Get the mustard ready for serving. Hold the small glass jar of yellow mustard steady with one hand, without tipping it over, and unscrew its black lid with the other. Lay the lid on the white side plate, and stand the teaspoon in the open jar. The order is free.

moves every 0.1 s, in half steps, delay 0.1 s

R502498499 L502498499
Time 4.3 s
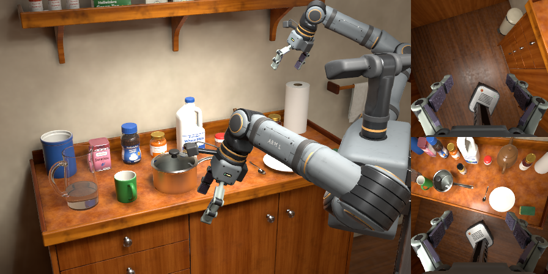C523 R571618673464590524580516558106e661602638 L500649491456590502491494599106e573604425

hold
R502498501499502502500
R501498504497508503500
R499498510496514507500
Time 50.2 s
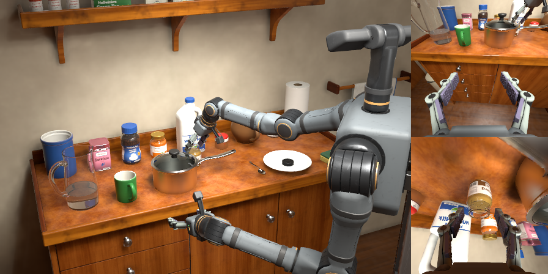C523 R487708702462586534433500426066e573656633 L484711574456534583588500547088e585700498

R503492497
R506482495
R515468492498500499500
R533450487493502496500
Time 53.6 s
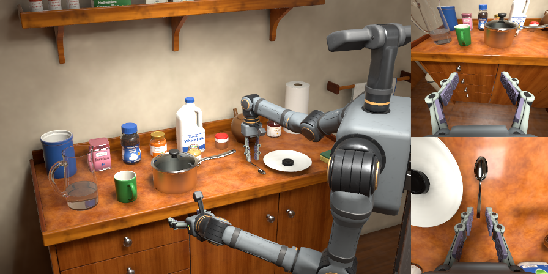C523 R547723703504599489407500463023e597663646 L484711574456535583588500547088e585700498

R501524498
R501512496
hold
hold
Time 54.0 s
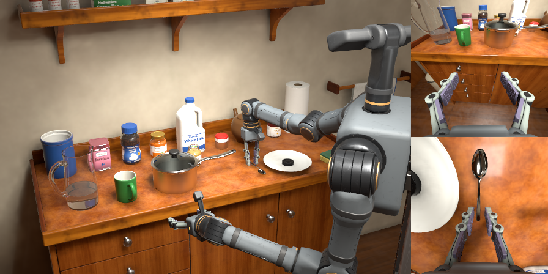C523 R546725703504600491407500464023e596663646 L484711574456534583588500547088e585700498

hold
R501506498498502499490
R501506498498502499490
R501506496500500500490
hold
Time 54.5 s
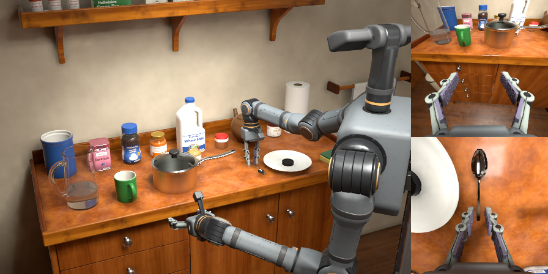C523 R546725703504599490406500465022e595662646 L484711574456534583588500547088e585700498

R503506497500500500482
hold
hold
hold
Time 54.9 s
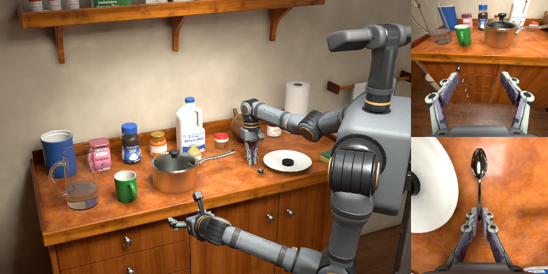C523 R546725703503600491406500465008e596663646 L484711574456534583588500547088e585700498

hold
hold
R503496497
R503486497
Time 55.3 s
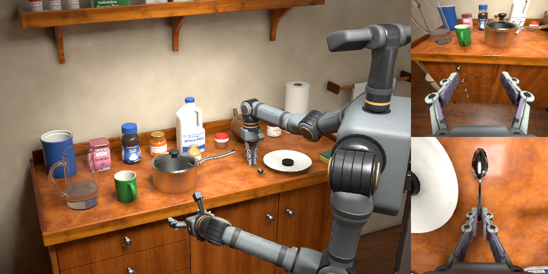C523 R546725703504599490406500465007e596663646 L484711574456534583588500547088e585700498

R498464499499498502500
R491440504500494506500
R469428512505486518500
R448428520508478531500
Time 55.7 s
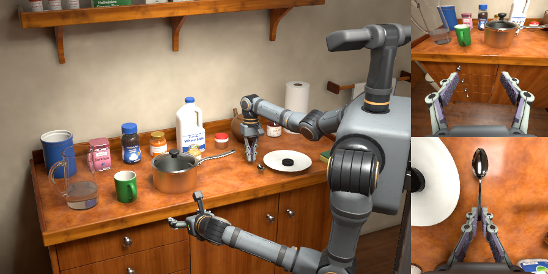C523 R544718705500600491408497462007e597662647 L484711574456535583588500547088e585700498

R427438531512468543500
R413446535515462550500
R405454533522460552500
R408456530525462551500
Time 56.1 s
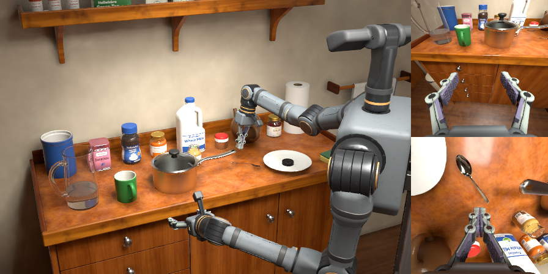C523 R530708711474597496422477442000e595657649 L484711574456535583588500547088e585700498

R437468517519474537500
hold
hold
hold
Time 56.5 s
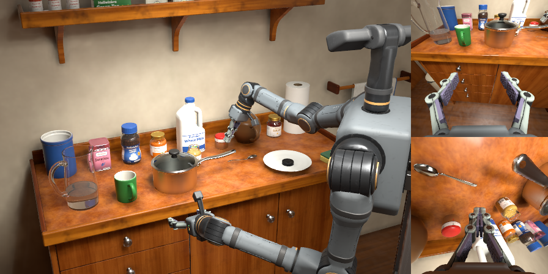C523 R521704713460591500433470432000e595657649 L484711574456534583588500547088e585700498

R501496496500500500500
R501496496500500500530
R504492495503490497500
R507486492508476494500
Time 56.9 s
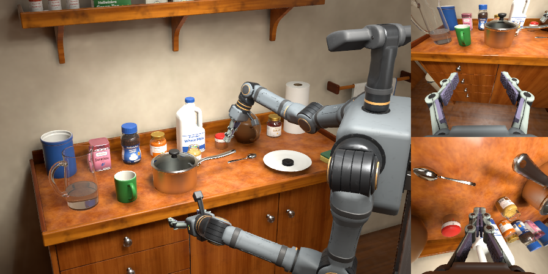C523 R521704713460592500434471431000e595656649 L484711574456535583588500547088e585700498

R512472489517450486500
R517462484525428480500
R520452483528410477500
R522448481526402474500
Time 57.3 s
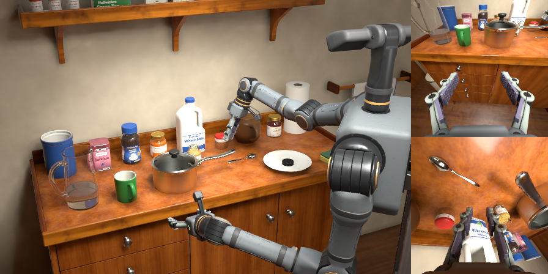C523 R524698711472596498470489405030e592653649 L484711574456535583588500547088e585700498

R523446479522398475500
R523448479517400476500
R520456481514418481500
R517466486509440484500
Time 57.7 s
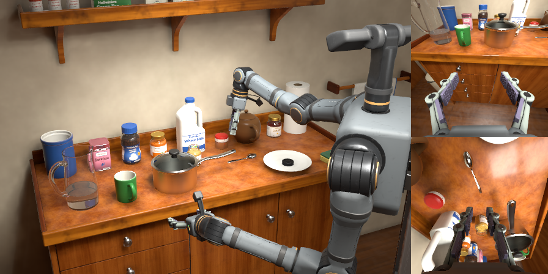C523 R527690709486599496521499402030e586647649 L484711574456534583588500547088e585700498

R510480488505464491500
hold
R504496495
hold
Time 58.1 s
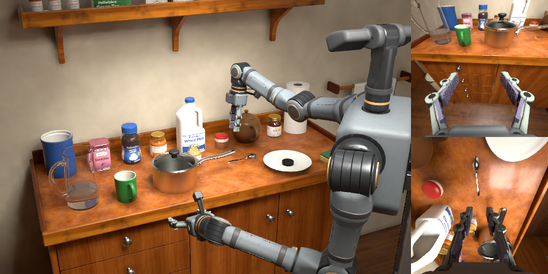C523 R528688708490599496536500407030e585645648 L484711574456535583588500547088e585700498

hold
hold
hold
R504496495
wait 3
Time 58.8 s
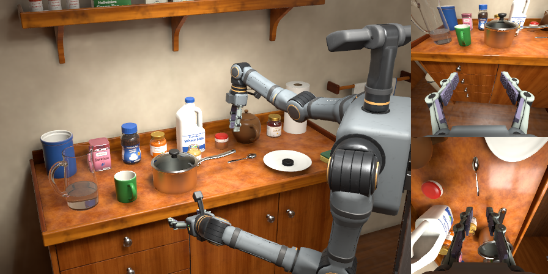C523 R528688708490599496536500407030e585646648 L484711574456535583588500547088e585700498

R504500495 L501500498
R502510494e496508499 L501510498e496512501
R502526494e496524499 L501526498e496528501
R501542496e494538498 L501544496e498544501
R501556496e496548499 L501558496e498550499
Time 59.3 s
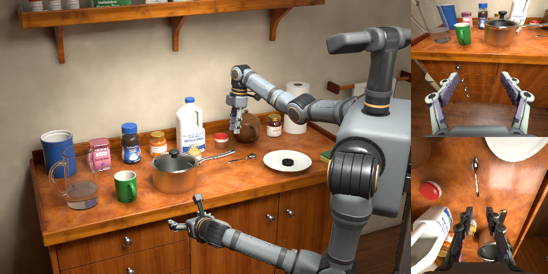C523 R528692708490599496536500407030e585650648 L484715574456535583588500547088e585704498

R503558497e496550499 L501560498e498550499
R503554497e498548499 L502554499e498550501
R503548497e496546499 L502550499e498550501
R503544497e496546499 L503544497e498550501
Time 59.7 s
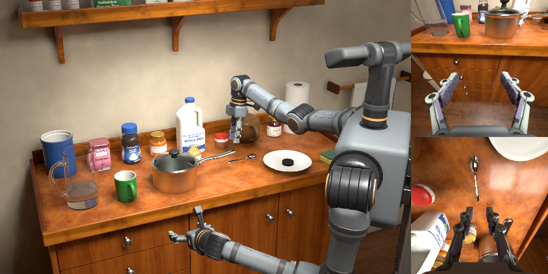C523 R528703708490599496536500407030e585659648 L484725574456534583588500547088e585713498

R503546497e496546499 L501548496e496550501
R501544496e496546499 L501546498e496550501
R501544496e496544499 L501546498e495550503
R501534496e494542500 L501536498e497550503
